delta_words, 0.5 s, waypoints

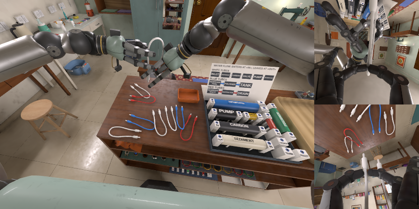R 4 324 455, -59 77 24, -52 -14 -84, 7, tips 0 -15 130, 23 100 131, 0 10 131, -23 100 131. L -32 209 437, 98 17 13, -13 1 99, 0, tips 0 12 130, 23 -77 145, 0 -5 132, -23 -78 145. Base. Head 6 50. Camera 1474, 0 77 63, 100 0 0

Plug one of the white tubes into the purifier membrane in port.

R right 0 tipaway 0 close 7t500505498i500502498m500492497r500502498 L right 1 up 1 near 1 open 1t500490494i500499500m500514491r500499500 B500500500
